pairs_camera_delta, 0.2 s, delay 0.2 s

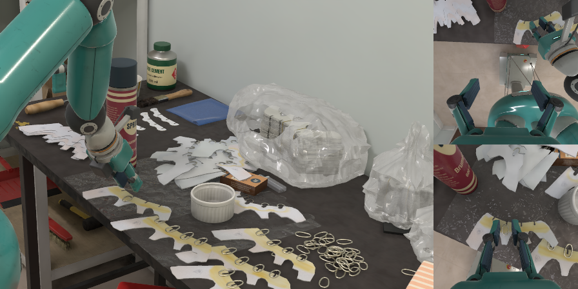R -179 75 1473, 23 55 80, 88 23 -41, 23. L -329 -117 1401, -5 91 40, 61 35 -71, 96. Camera 718, 5 -91 -41

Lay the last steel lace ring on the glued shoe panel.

R: position x=+21 y=-36 z=-21 rotation rx=-4.8 ry=-6.1 rz=-0.1 grip=-23 | L: position x=+0 y=+0 z=+0
